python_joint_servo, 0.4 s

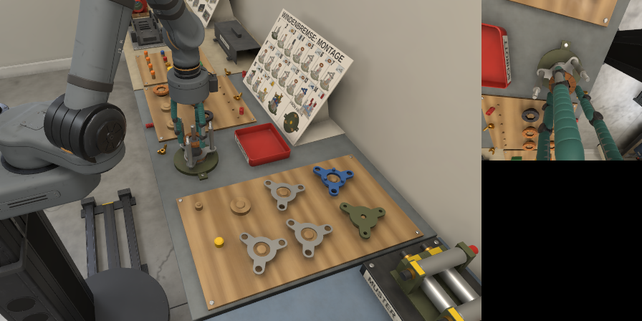R joints 44 -84 25 125 -9 35 68, 402 87 939, 0 0 -100, -61 -79 0, 58. Torso joints 796. Base. Camera 247 -659 1549, 27 68 -68, 93 -36 1
arm.servo_j([0.768, -1.473, 0.439, 2.173, -0.150, 0.614, 1.193])
arm.gripper.move(0.058)
torso.move(0.796)
base.move(0.000, 0.000, 0.000)

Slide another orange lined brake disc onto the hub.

arm.servo_j([0.815, -1.522, 0.556, 2.163, -0.116, 0.491, 1.226])
arm.gripper.move(0.048)
